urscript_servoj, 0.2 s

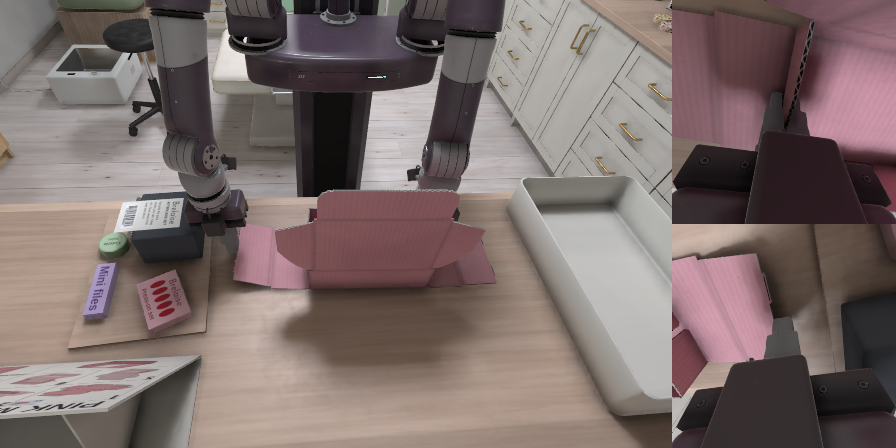R joints 11 48 18 93 17 23 -24, 464 -242 857, 1 11 -99, -3 -99 -11, 0. L joints -8 48 24 89 -4 12 9, 484 133 837, 13 0 -99, -4 -100 0, 7. Torso joints 756. Base. Camera 927 -103 1446, -65 9 -76, 8 100 5
servoj([0.1886, 0.8413, 0.3074, 1.6215, 0.2904, 0.3951, -0.4230]) # right
rq_move(255) # right
servoj([-0.1364, 0.8322, 0.4218, 1.5590, -0.0639, 0.2008, 0.1587]) # left
rq_move(237) # left
set_torso([0.756])
set_base([0.000, 0.000, 0.0000])

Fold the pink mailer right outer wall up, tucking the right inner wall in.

servoj([0.2277, 0.7998, 0.3147, 1.6151, 0.4611, 0.4927, -0.6083]) # right
servoj([-0.1364, 0.8500, 0.4221, 1.5465, -0.0561, 0.1983, 0.1536]) # left
rq_move(254) # left
set_base([0.000, 0.000, -0.0001])
